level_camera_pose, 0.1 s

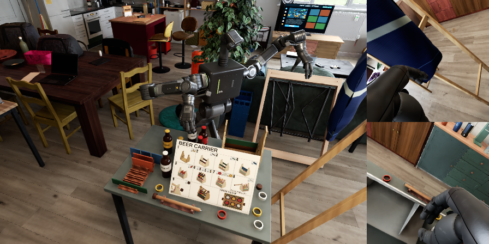R 57 694 890, 19 98 -3, -28 2 -96, 13, tips 15 32 124, 24 61 125, 6 61 126, -10 40 66, -21 39 59. L 740 533 1274, 0 100 0, -43 0 90, 96, tips 15 12 123, 24 -105 124, 6 -106 125, -10 -40 66, -21 -39 60. Base. Camera 993, 1 59 81, 100 -1 0
R514674473519598497472502404013t500500500i500500500m500500500r500500500l500500500 L685633569500600500457500590096t500500500i500500500m500500500r500500500l500500500 B500500500

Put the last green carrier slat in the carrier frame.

R501673468515599497471501404014r500500499 Li499500500l500499499
